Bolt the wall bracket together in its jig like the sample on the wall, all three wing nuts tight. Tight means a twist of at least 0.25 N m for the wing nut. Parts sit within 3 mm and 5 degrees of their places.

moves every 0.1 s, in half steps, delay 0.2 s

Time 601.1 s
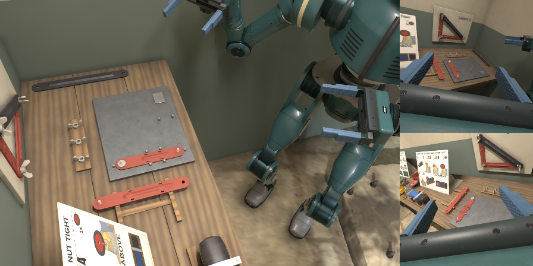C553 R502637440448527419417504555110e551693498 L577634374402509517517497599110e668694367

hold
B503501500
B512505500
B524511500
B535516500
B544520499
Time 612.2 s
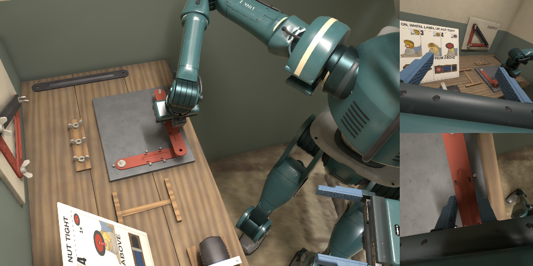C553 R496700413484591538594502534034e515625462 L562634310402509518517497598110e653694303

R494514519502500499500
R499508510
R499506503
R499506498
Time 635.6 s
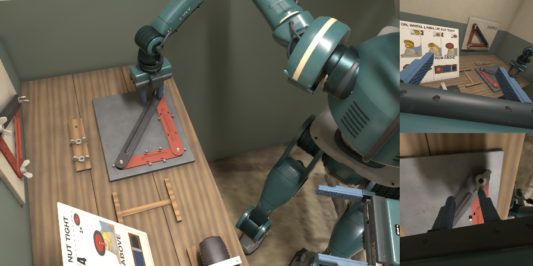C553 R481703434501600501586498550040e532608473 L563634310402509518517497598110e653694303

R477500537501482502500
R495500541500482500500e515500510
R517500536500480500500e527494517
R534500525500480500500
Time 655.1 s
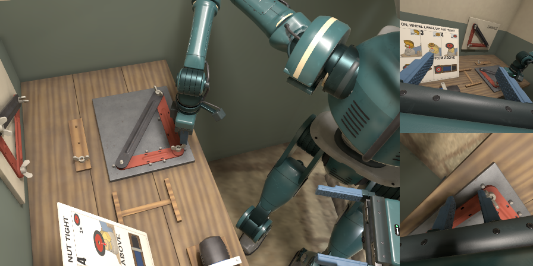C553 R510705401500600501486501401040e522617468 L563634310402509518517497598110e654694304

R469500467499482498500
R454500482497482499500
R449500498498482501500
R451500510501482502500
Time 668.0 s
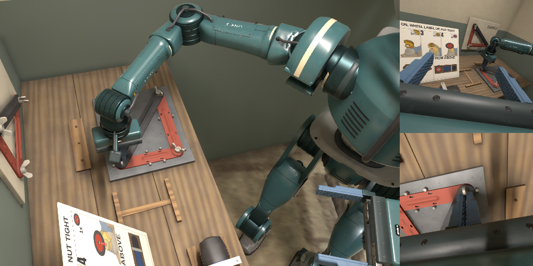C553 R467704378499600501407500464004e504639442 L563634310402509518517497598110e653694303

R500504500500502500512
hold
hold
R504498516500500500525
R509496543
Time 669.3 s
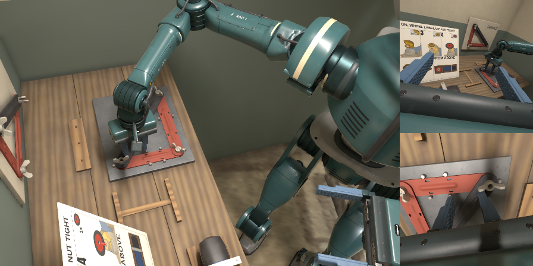C553 R476704385499600501412500452041e508634451 L562634310402509518517497598110e653694303

R471500472500482500500
R460500485500480500500
R454500500498480501500
R457500521498482501500
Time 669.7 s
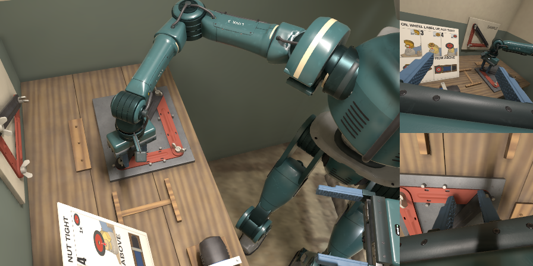C553 R475704378500600502420501440040e505638445 L563634310402509518517497598110e653694303

R465500537498482501500
R473500546501482502500
R493500547500482500500
R515500540500482500500
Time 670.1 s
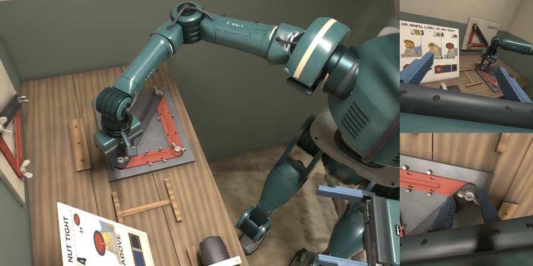C553 R467704380500600501430501429041e505638444 L563634310402509517517497598110e653694303

R529500528500482500500
R537502510502482499500
R541502492502480499500
R539502479502480499500
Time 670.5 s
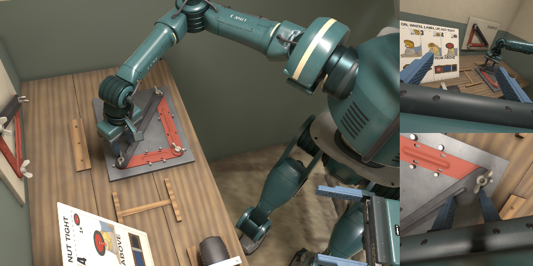C553 R468704389500600500440500420041e508634451 L562634310402509518517497598110e653694303

R527500470500482500500
R509500461500482500500
R488500461499480498500
R471500468499480498500e484516466
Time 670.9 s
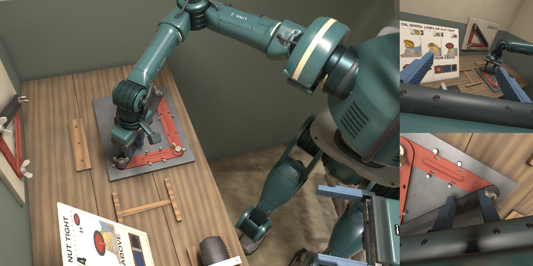C553 R475704385500600501452501412040e508634451 L563634310402509518517497598110e653694303

R459500479498482501500
R451500497498482501500
R452500517498480501500
R456500528500482500500
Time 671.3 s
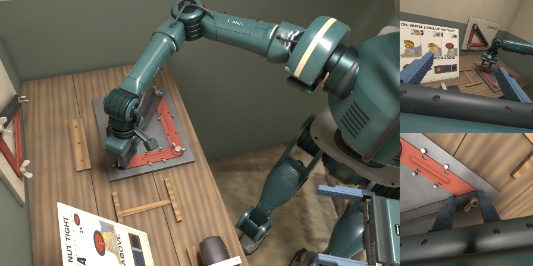C553 R470704379500600501465501406040e505637444 L563634310402509517517497598110e653694303

R473500538501482502500
R493500542501482502500
R512500539501482502500
R529500528500482500500
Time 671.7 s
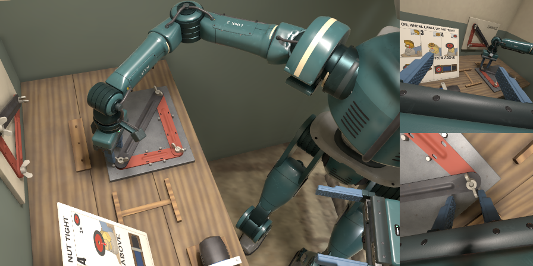C553 R462704384500600501479501402041e505637444 L562634310402510517517497598110e653694303

R540502510500482500500
R545502499502482499500
R540502485501480497500
R525500471499480498500
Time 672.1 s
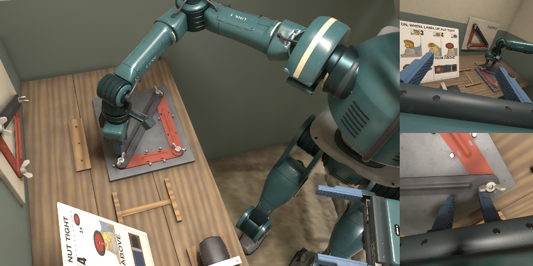C553 R467704389499600501492500400041e508633451 L562634310402509518517497598110e653694303

R508500459500480500500
R491500457500480500500
R475500461499482498500
R459500474499482498500
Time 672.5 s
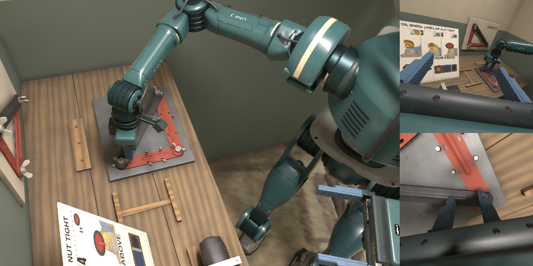C553 R472704385499600501506501400039e507634449 L562634310402509518517497598110e653694303

R450500491498482501500
R448500505498482501500
R458500518499482503500
R472500533501482502500
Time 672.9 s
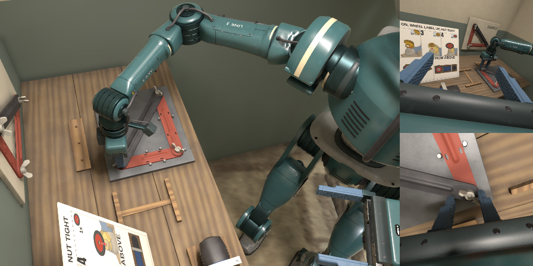C553 R465705380501600501521501402041e504639442 L563634310402509517517497598110e653694303

R492500541501482502500
R512500539501482502500
R530500530500482500500
R539502522502482499500
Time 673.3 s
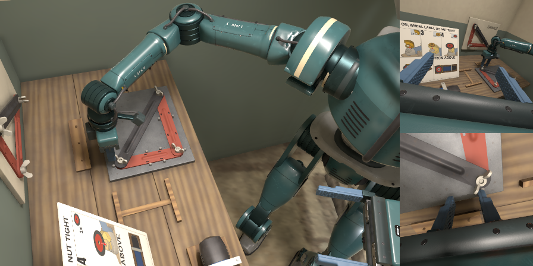C553 R459705385500600501534501406041e504638443 L563634310402509517517497598110e653694303

R541502508502480499500
R538500486502480499500
R526500468500482500500
R511500458500482500500
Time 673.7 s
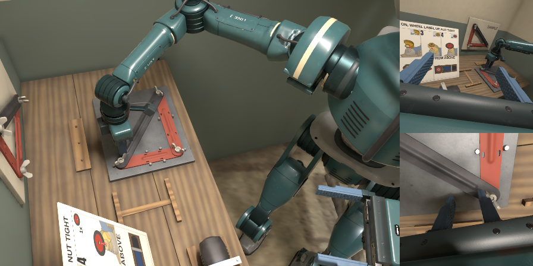C553 R466705389500600501547501412040e507634450 L563634310402509518517497598110e653694303

R493500454499480498500
R474500457499480498500
R462500468500482500500
R455500479500482500500
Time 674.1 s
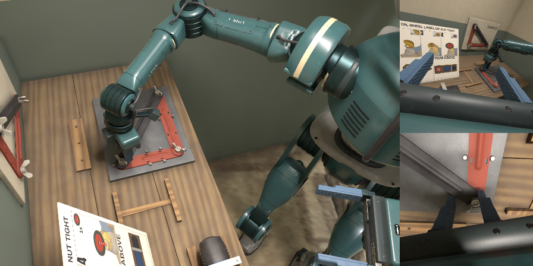C553 R468705382500600501559501419040e505637446 L563634310402509518517497598110e653694303

R462500489500486500500
R480500497
hold
hold
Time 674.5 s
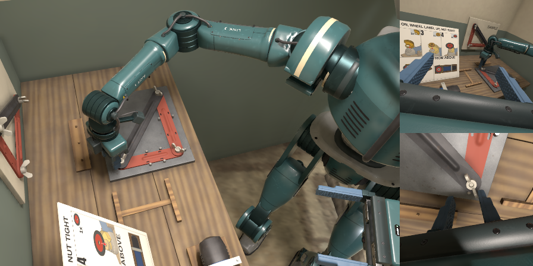C553 R460705377501600501569501427041e503641438 L563634310402510517517497598110e653694303

hold
hold
R526502506500500500483
R550504509500500500460
R541502508
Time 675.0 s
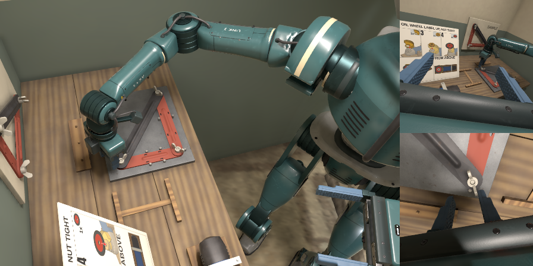C553 R459705377500600501569501428041e503641437 L563634310402509518517497598110e653694303

R514500501
hold
hold
R500500500
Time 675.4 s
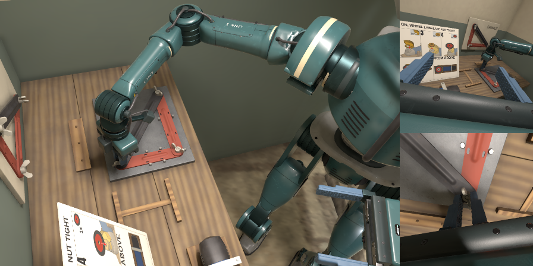C553 R466705378500600501569501428011e504639442 L563634310402509518517497598110e653694303

R500500500500506500500
R500500500500542500500
R500500500500582500500
R500500500500600500500
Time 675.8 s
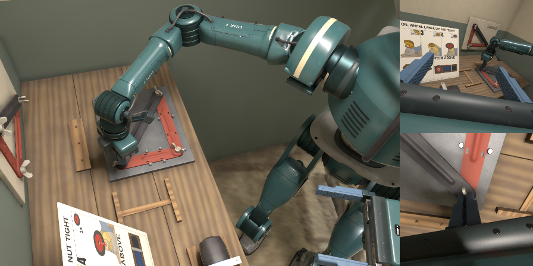C553 R467705378500600501568501426004e504639442 L563634310402509518517497598110e653694303

R500500500500604500500
R500500500500604500500
R500500500498604501500e497490499
R500500500498604501500
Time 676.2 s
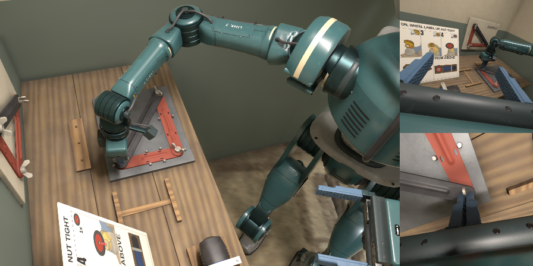C553 R467705378500600501507501400004e504640442 L563634310402509518517497598110e653694303

R500500500500604500500
R500500500500604500500
R500500500500598500500
R500500500500566500500
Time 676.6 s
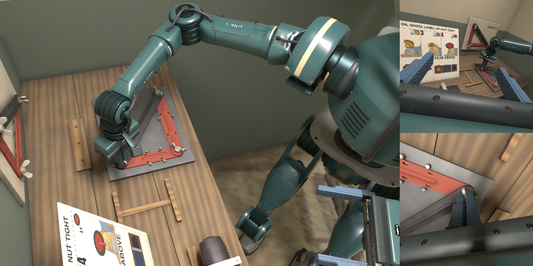C553 R467705378500600501435501424004e504639442 L563634310402510518517497598110e653694303

hold
hold
hold
R500500500500504500511
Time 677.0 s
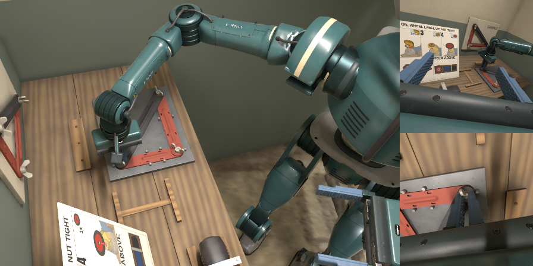C553 R467705378500600501408501460009e504639442 L563634310402509518517497598110e653694303

hold
hold
hold
R500492500
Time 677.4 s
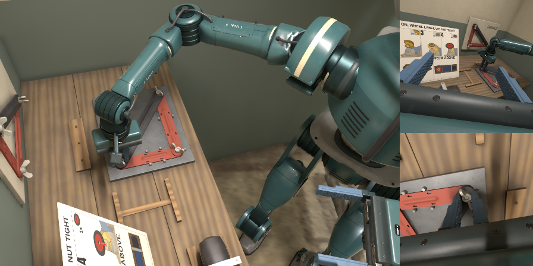C553 R467705378500600501408500461020e504639442 L563634310402509518517497598110e653694303

R500476500
R501454502498500505530
R505432502495500512500
R511420503493500524500
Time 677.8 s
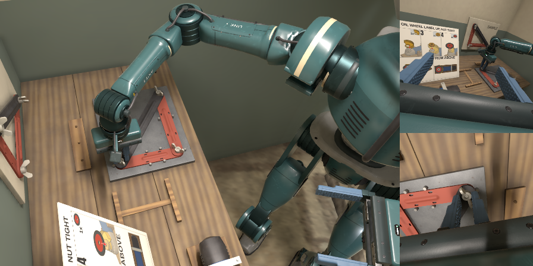C553 R467703378500600501408501461020e504638442 L562634310402509518517497598110e653694303

R517416507488500541500
R519424506487500543500
R516438505489500535500
R510458501494500522500
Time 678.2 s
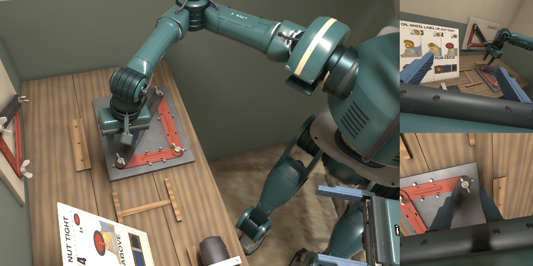C553 R469687379481598495410481462050e508631451 L562634310402509518517497598110e653694303

hold
R500496500
hold
hold
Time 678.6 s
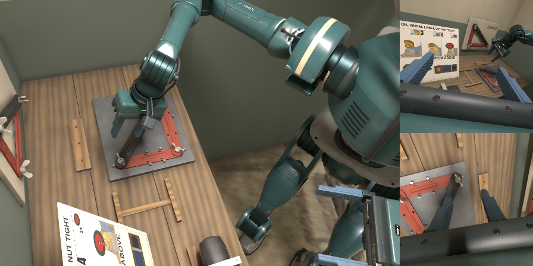C553 R471677380464593490415463463050e512627458 L563634310402509518517497598110e653694303

hold
hold
hold
hold
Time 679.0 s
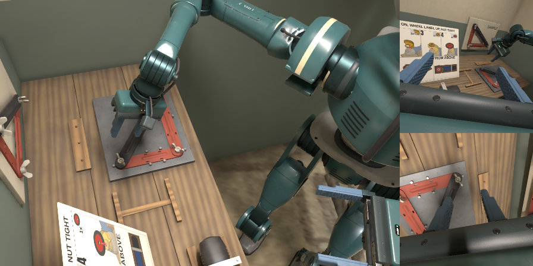C553 R471677380464593490415463463050e512627458 L563634310402509518517497598110e653694303

hold
hold
hold
hold
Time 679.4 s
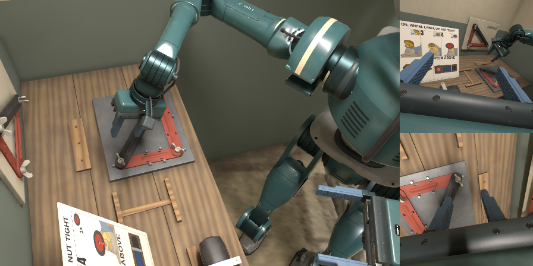C553 R471677380464593490415463463050e512627458 L563634310402509518517497598110e653694303

done
